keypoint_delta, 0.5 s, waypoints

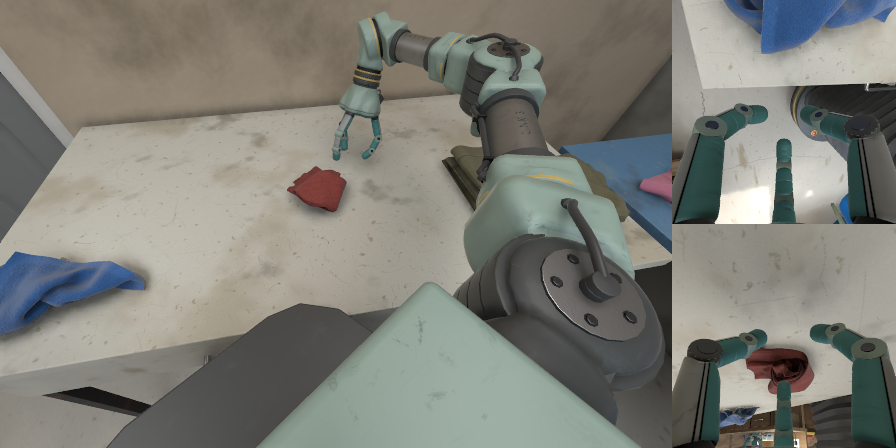R 36 429 598, -20 94 -28, 44 -18 -88, 69, tips 0 -28 146, 34 19 147, -52 30 147. L -532 362 71, 19 97 17, 73 -25 64, 39, tips 0 28 146, 24 -14 147, -24 -14 146. Base. Head -42 50. Camera 1260, 0 77 64, 100 0 0

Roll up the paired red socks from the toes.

R500500500502499496498501504t500500500i491495500m495502499 L500500500503499503497501497t500500500i500499500m500500500 B500500500
